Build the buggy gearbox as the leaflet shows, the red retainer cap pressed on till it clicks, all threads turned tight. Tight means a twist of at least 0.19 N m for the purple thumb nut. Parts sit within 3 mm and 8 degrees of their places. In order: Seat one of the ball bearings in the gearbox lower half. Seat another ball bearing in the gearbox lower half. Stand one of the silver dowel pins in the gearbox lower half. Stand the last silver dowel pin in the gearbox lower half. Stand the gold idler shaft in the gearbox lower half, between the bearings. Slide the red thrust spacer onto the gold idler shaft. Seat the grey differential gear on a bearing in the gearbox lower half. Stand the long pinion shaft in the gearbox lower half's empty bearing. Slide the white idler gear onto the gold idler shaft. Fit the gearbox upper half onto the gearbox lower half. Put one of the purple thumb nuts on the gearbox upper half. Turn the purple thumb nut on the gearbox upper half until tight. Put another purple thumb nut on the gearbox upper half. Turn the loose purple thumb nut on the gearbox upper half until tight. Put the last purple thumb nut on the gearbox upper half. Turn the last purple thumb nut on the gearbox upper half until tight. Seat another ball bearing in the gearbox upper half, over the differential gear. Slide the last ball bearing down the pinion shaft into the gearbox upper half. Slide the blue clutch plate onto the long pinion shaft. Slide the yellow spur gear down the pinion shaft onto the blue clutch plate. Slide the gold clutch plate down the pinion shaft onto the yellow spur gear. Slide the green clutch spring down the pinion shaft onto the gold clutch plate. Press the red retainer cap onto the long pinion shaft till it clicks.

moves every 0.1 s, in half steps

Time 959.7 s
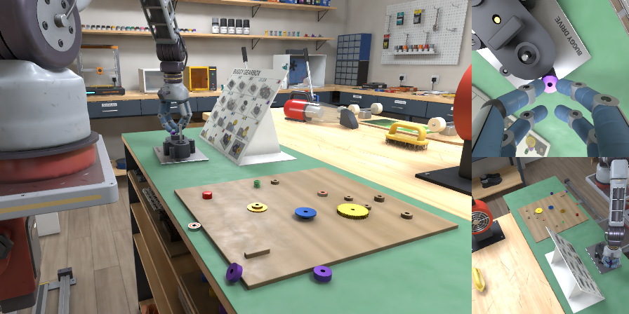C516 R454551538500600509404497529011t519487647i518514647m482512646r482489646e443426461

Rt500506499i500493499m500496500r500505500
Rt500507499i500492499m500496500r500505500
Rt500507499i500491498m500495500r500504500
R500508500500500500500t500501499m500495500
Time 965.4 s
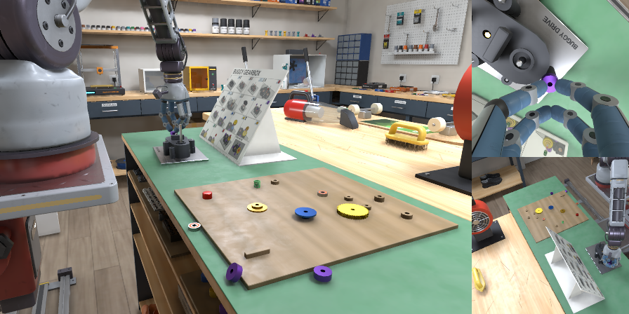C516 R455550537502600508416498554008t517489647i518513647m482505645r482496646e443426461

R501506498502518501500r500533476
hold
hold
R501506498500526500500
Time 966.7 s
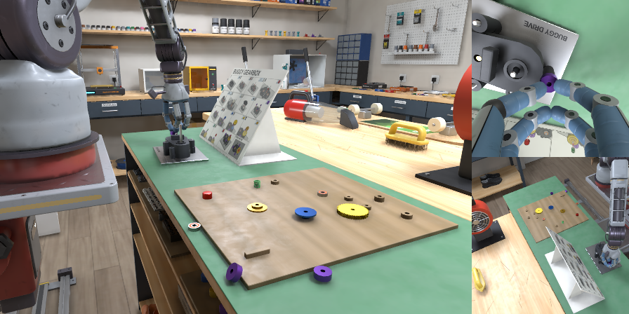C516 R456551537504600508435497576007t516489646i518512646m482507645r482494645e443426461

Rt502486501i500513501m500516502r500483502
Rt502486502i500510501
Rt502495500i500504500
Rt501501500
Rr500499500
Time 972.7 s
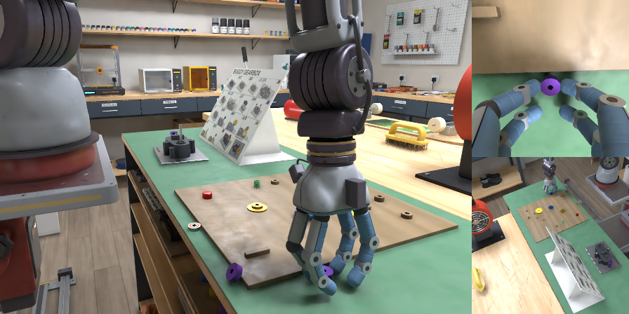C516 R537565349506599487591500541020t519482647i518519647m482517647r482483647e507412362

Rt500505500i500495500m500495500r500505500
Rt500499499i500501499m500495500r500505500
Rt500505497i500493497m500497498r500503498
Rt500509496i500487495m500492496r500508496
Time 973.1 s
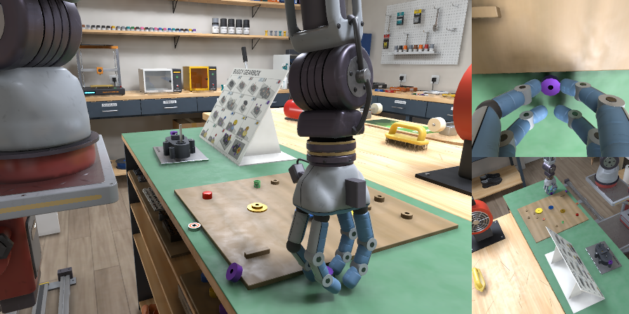C516 R537565349506599487591500541020t519483647i518519647m482512646r482488646e507412362

R500498500
R500492500
R500484500
R501478498
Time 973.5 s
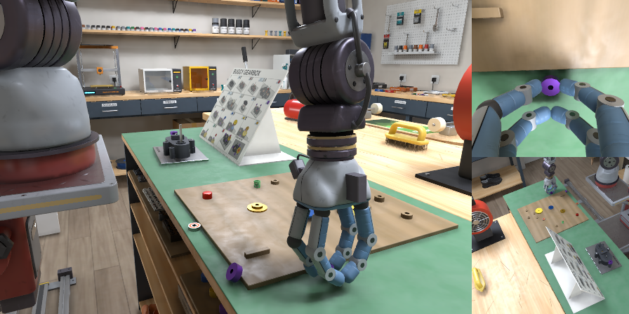C516 R537563349506599487591500541018t519484646i518518647m482507643r482493643e506411362

R500476500
R500484500
hold
hold
hold
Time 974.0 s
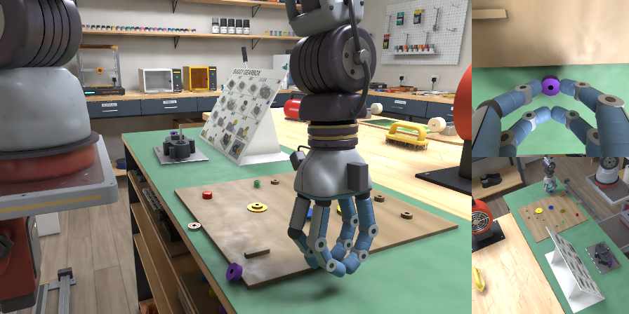C516 R537560349506599487591500541018t519484646i518518647m482507643r482493643e503408362

R499476502500496500500
R497450510500492500500
R489424532500484500500
R480414559500478500500
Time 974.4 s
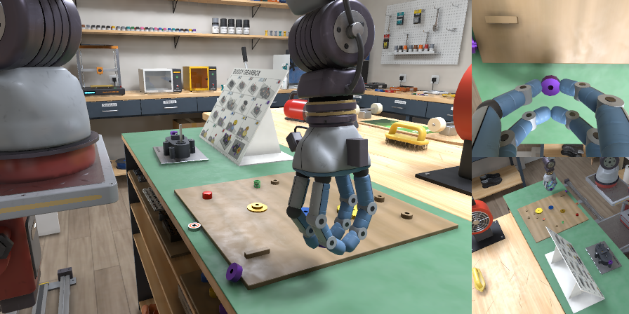C516 R536551352506599488588500547018t519484646i518518647m482507643r482493643e496402365

R467422591500472500500
R458444615500466500500
R451466628499460502500
R449480633501456503500
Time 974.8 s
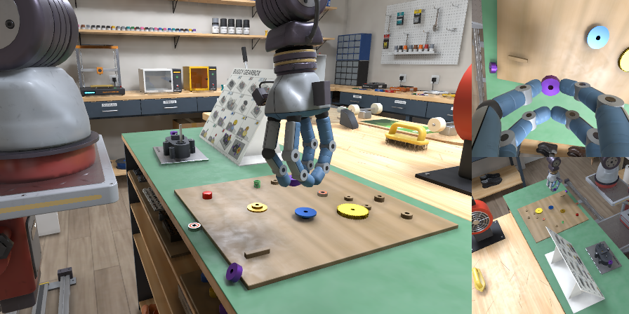C516 R529539371509599489577500563018t519484646i518518647m482507643r482493643e480391378

R449494637502454501500
R449498637502452501500
R449502637502450501500
R448504639502450501500
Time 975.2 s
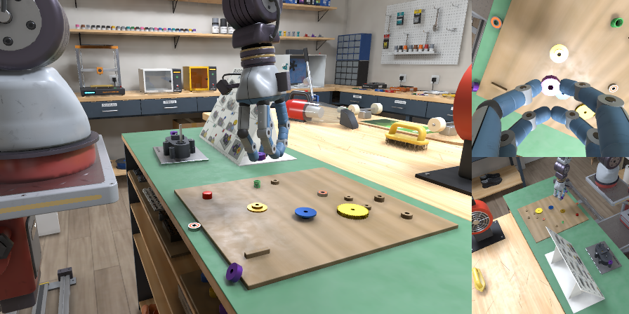C516 R518537404513599492548501588018t519484646i518518647m482507643r482493643e473389392

R445504640502448501500
R447502641502446501500
R447502641504446502500
R447504641504446502500
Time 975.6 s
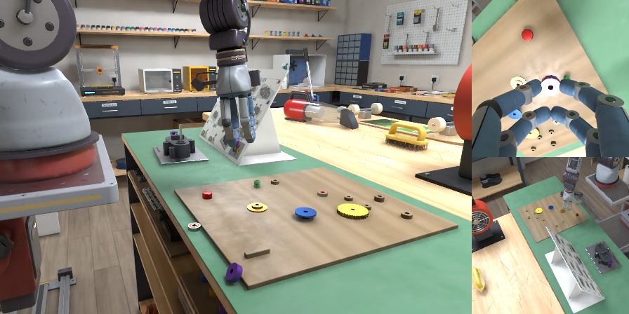C516 R507537433514599498512501599018t519484646i518518647m482507643r482493643e466390406

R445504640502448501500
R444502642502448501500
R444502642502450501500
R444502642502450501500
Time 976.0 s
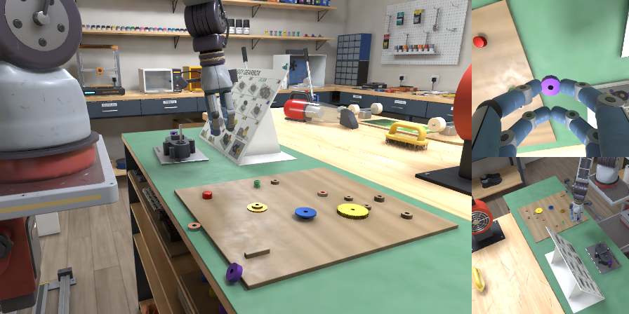C516 R495537463514599503475500597018t519484646i518518647m482507643r482493643e460394419

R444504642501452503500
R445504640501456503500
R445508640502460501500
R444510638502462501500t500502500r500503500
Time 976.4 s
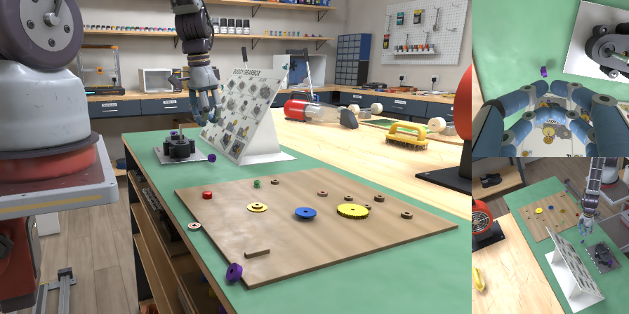C516 R485537488512599507449501586001t519491644i518508643m482507643r482493643e454401434

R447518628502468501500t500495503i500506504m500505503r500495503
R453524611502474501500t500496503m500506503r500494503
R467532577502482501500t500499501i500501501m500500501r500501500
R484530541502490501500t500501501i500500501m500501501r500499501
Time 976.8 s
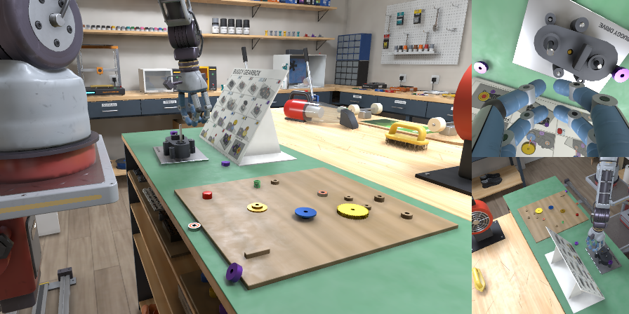C516 R474541514510599509431500573008t519488646i518512646m482511646r482489646e450411447

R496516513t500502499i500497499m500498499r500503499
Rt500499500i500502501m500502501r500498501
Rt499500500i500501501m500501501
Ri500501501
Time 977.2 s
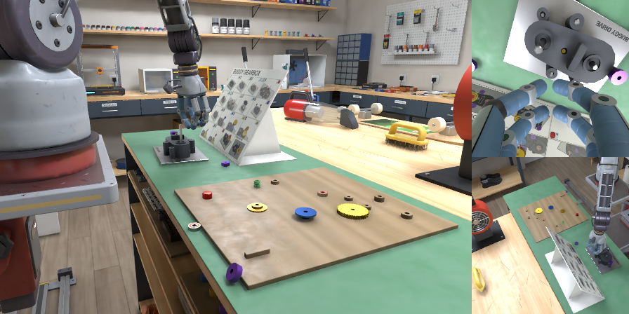C516 R473544517509599510429500571006t518489646i518511647m482511647r482490646e450412449

R500500500t500497500i500503500m500504500r500496500
Rt500493500i500507500m500507500r500493500
Rt500490500i500510500m500510500r500490500
Rt500491500i500509500m500509500r500490500
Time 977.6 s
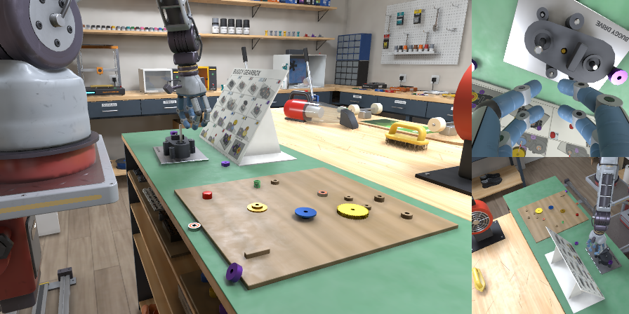C516 R473544517509599510429500571022t518481646i518519647m482519647r482482646e450412449

Ri500506500
hold
hold
hold
R500496500
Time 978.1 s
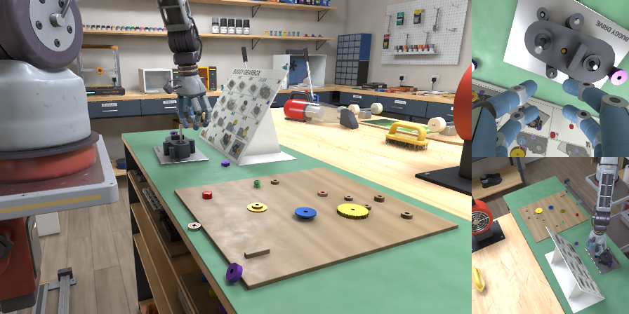C516 R473544517509599510429500571030t518477646i518523647m482523646r482477646e450412449

R500486500
R500478500
R500476500
R500482500
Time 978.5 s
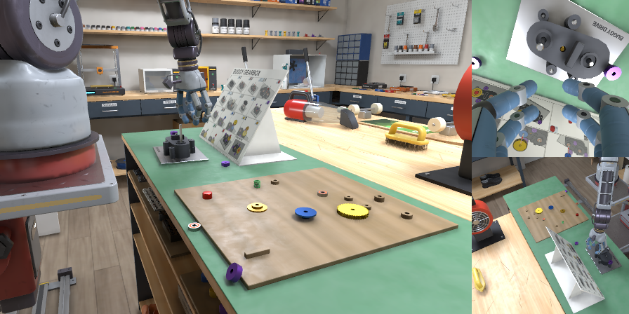C516 R473540517509599510429500571030t518477646i518523647m482523646r482477646e450410447

R500490500
hold
hold
R508486493500512500500
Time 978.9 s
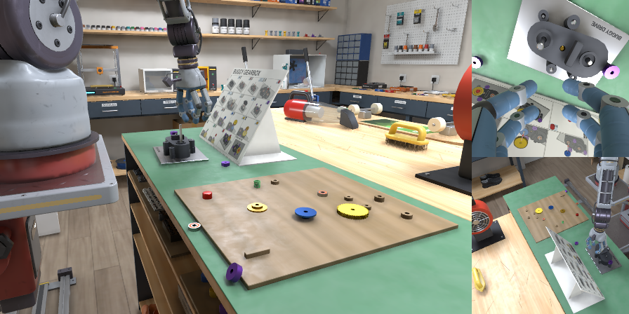C516 R473539517509599510430500571030t518477646i518523647m482523646r482477646e450410446

R515474483500528500500
R529474467500550500500
R540484455498570499500
R546490447498586499500
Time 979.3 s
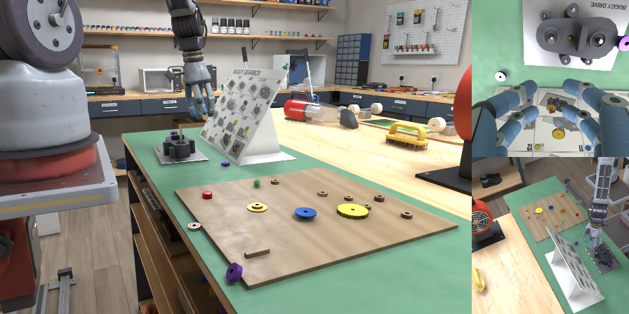C516 R480534509513599505464500593030t518477646i518523647m482523646r482477646e451406442

R543494443498594499500
R540498446500598500500
R536498449500598500500
R533502451498598499500
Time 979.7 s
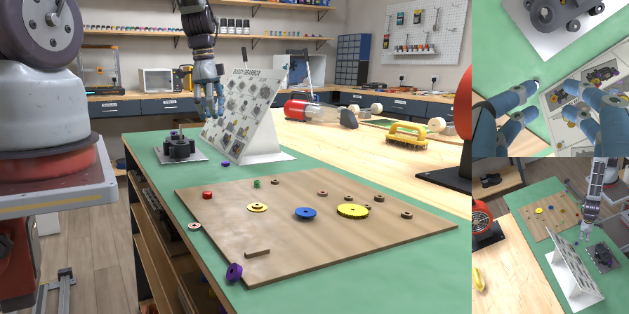C516 R488533497513599496533500594030t518477646i518523647m482523646r482477646e455404438

R529504450498598499500
R525510452498600499500
R524514456498600499500
R520524463498598499500
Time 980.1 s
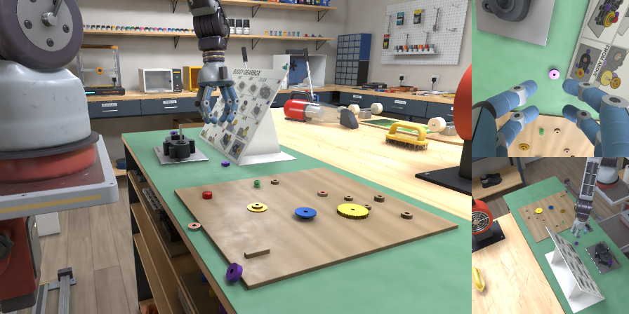C516 R493536487507599488587500549030t518477646i518523647m482523646r482477646e460405437

R517530466500598500500
R512540470500598500500
R510548476500596500500
R503554484498590499500
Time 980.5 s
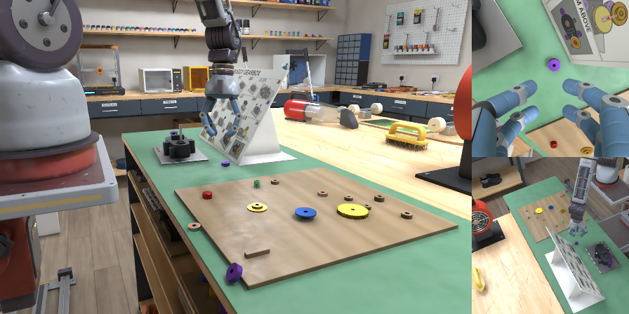C516 R495545482497599486598500481030t518477646i518523647m482523646r482477646e466409438

R500556491498582499500
R498552499500564500500
R498542499500544500500
R498524499501524498500
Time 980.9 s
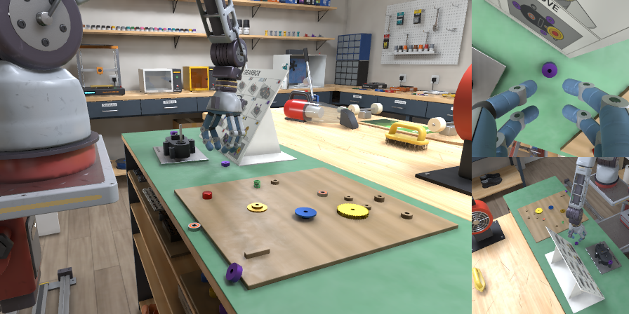C516 R495555481492599488582500443030t518477646i518523647m482523646r482477646e471415442

hold
hold
hold
R499510502
R501524503
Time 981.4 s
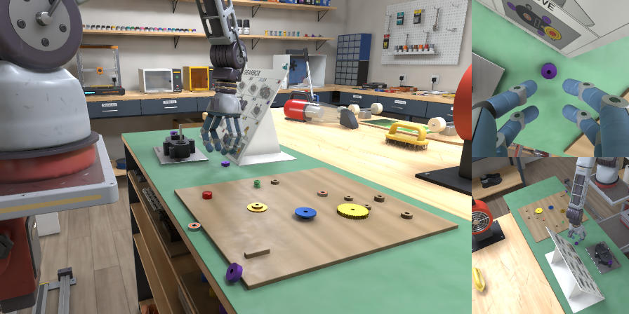C516 R495556481492599489581500442030t518477646i518523647m482523646r482477646e472416443

R501536503
R501538503
R501534503
R501524503
